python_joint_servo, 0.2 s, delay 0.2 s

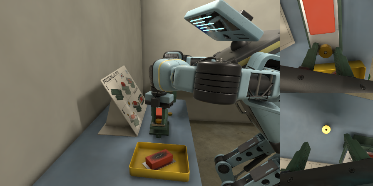R joints 121 16 -80 105 -89 100 -119, 444 -16 906, 0 0 -100, -46 89 0, 72. L joints -42 131 75 113 -82 84 -44, 478 228 886, 0 1 -100, -96 29 0, 34. Torso joints 332. Base. Camera 387 916 1229, 23 -93 -30, -97 -23 -3
right.servo_j([2.104, 0.286, -1.391, 1.825, -1.554, 1.743, -2.080])
right.gripper.move(0.072)
left.servo_j([-0.731, 2.285, 1.313, 1.979, -1.428, 1.463, -0.774])
left.gripper.move(0.034)
torso.move(0.332)
base.move(0.000, 0.000, 0.000)

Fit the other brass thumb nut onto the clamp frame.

left.servo_j([-0.712, 2.287, 1.290, 1.981, -1.423, 1.447, 0.032])
